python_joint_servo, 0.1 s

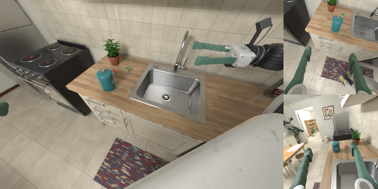R joints 9 52 58 132 -58 31 -99, 441 -380 371, 62 78 -7, 78 -62 -2, 124. L joints 30 115 24 142 -45 14 -51, 463 299 356, 55 -40 -73, -60 -80 -2, 124. Torso joints 478. Camera 180 -29 555, 59 -24 -77, -38 -92 0
right.servo_j([0.155, 0.911, 1.011, 2.301, -1.015, 0.544, -1.728])
right.gripper.move(0.124)
left.servo_j([0.522, 2.013, 0.420, 2.473, -0.782, 0.242, -0.890])
left.gripper.move(0.124)
torso.move(0.478)

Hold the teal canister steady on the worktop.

pass
